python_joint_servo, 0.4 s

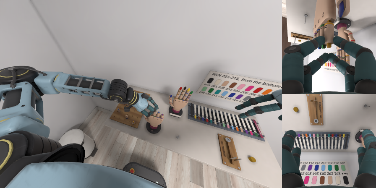R joints 114 72 -94 109 103 -106 -51, 419 -329 316, 0 0 -100, 0 100 0, 112, tips 19 -66 131, 19 66 131, -19 66 131, -19 -66 131. L joints 93 64 -104 137 -110 39 110, 403 54 199, 33 -61 -72, 87 48 -2, 11, tips 19 14 130, 19 -13 130, -19 -6 131, -19 4 131. Torso joints 719. Base. Camera 127 25 617, 63 22 -75, 33 -94 0
right.servo_j([1.987, 1.260, -1.635, 1.906, 1.804, -1.842, -0.897])
right.gripper.move(0.112)
right.move_thumb(0.019, -0.066, 0.131)
right.move_index(0.019, 0.066, 0.131)
right.move_middle(-0.019, 0.066, 0.131)
right.move_ring(-0.019, -0.066, 0.131)
left.servo_j([1.620, 1.109, -1.810, 2.387, -1.926, 0.676, 1.918])
left.gripper.move(0.011)
left.move_thumb(0.019, 0.014, 0.130)
left.move_index(0.019, -0.013, 0.130)
left.move_middle(-0.019, -0.006, 0.131)
left.move_ring(-0.019, 0.004, 0.131)
torso.move(0.719)
base.move(0.000, 0.000, 0.000)

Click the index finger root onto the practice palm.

right.servo_j([1.986, 1.256, -1.636, 1.901, 1.803, -1.841, -0.899])
left.servo_j([1.581, 1.097, -1.826, 2.368, -1.978, 0.653, 1.927])
left.gripper.move(0.000)
left.move_thumb(0.018, -0.008, 0.118)
left.move_index(0.019, 0.023, 0.105)
left.move_middle(-0.019, 0.031, 0.102)
left.move_ring(-0.019, -0.032, 0.102)
